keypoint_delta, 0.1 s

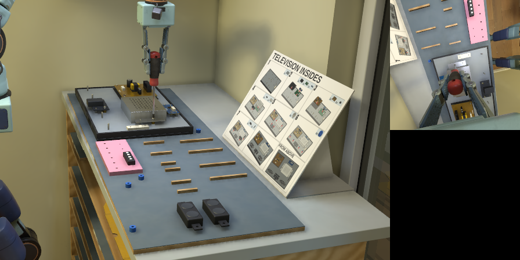R -100 431 1675, -1 100 0, -94 -1 -35, 30. Base. Camera 644, 1 35 94, 100 -4 0

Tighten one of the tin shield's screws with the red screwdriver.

R501502501489500475511500521 B500500500
